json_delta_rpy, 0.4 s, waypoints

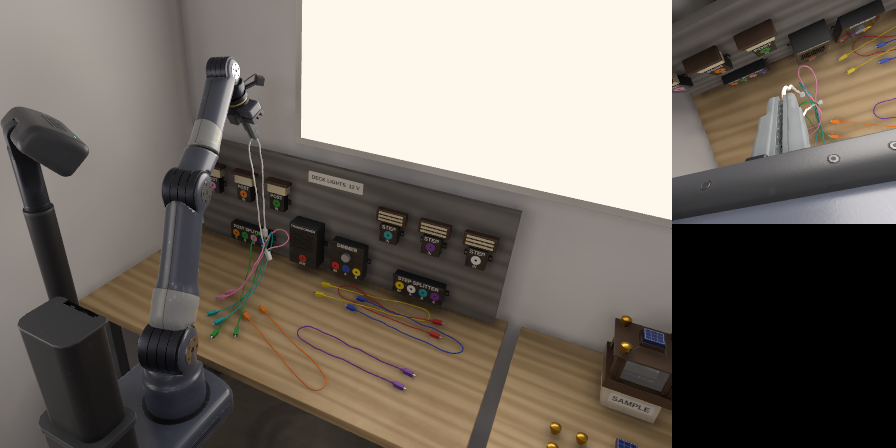R 583 117 539, 47 -4 -88, -10 -99 -1, 2. Base. Camera -561 -721 1037, 78 38 -49, 46 -89 4

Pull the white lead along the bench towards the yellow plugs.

{"arm": {"position": {"x": 0.0, "y": 0.0, "z": 0.1}, "grip": 0.00}}
